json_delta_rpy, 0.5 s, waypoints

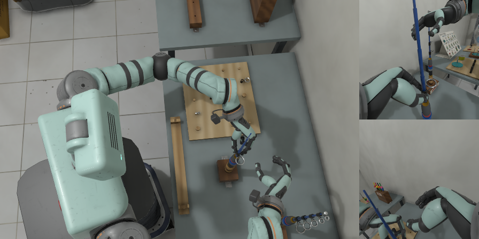R 516 -174 410, 4 86 -50, 100 -5 -1, 38, tips 13 14 104, 18 64 105, 4 65 105. L 491 -94 294, -39 -48 -79, -76 65 -1, 2, tips 13 -28 104, 13 -50 106, 6 -37 56. Base. Camera 225 -274 1305, 12 32 -94, 93 -37 0

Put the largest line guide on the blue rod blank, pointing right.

{"right": {"position": {"x": 0.3, "y": 0.1, "z": -0.3}, "thumb": {"thumb_x": -0.2, "thumb_y": 0.0, "thumb_z": -0.1}, "index": {"index_x": 0.0, "index_y": -0.1, "index_z": 0.0}, "middle": {"middle_x": 0.0, "middle_y": 0.2, "middle_z": 0.0}}, "left": {"position": {"x": 0.4, "y": -0.1, "z": -0.4}, "rotation": {"roll": 0.1, "pitch": 0.0, "yaw": 0.0}, "grip": 0.09, "thumb": {"thumb_x": 0.2, "thumb_y": 4.3, "thumb_z": 0.3}, "index": {"index_x": -0.1, "index_y": -4.2, "index_z": 0.3}, "middle": {"middle_x": -0.1, "middle_y": 0.0, "middle_z": -0.2}}}
